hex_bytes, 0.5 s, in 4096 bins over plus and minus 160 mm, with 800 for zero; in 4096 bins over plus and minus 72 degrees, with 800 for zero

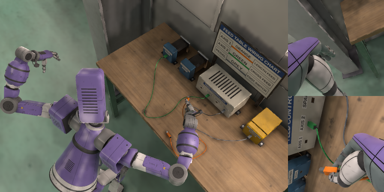R 261 1466 811, -26 10 96, 50 87 5, 2, tips 15 35 124, 16 58 125, 7 45 63, -10 43 55. L -579 1343 1003, 0 100 0, -61 0 -79, 96, tips 15 12 123, 21 -106 124, 4 -106 125, -13 -107 122. Base. Camera 1565, 0 86 50, 100 1 0

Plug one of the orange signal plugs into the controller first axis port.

A15A5AB1B8039D8AA1FFF800800800800800800800800800800800800800800800800800800000800800800800800800800800800800800800800800800
